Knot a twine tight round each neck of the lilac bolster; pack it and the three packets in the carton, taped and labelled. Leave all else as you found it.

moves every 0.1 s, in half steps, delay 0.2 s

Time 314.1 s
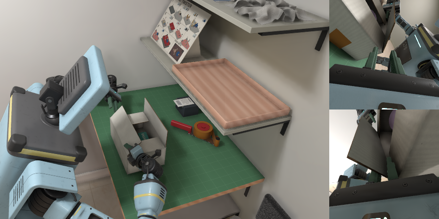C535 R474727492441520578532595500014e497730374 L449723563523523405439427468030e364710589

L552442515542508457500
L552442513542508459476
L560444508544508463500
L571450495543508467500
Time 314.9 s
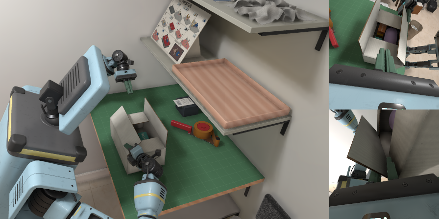C535 R474727492441520578532595500014e497730374 L474700566535562430411497454002e390705589

L584502445524496513500
L582502444524498513500
L575508449524498513500
L564516453523498511500
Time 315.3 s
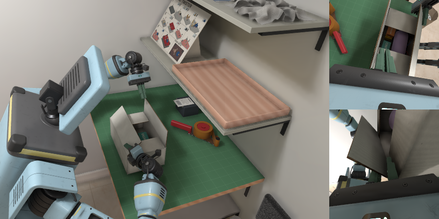C535 R474727492441520578532595500014e497730374 L493700554530578445412500452002e411699583

L541532461519500510500
L518544468516500509500
L491544471515502512500
L472538470513502517500e500502500
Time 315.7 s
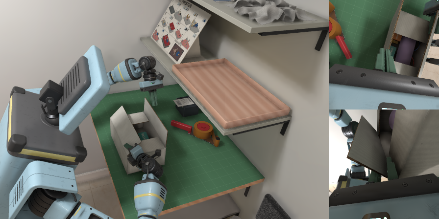C535 R474727492441520578532595500014e497730374 L506704543522588459412499452002e427693573

L458530473512502521500e493494505
L450526476511502524500e488482509
L449532476510502526500e488476509
L450538476510502526500e495476504
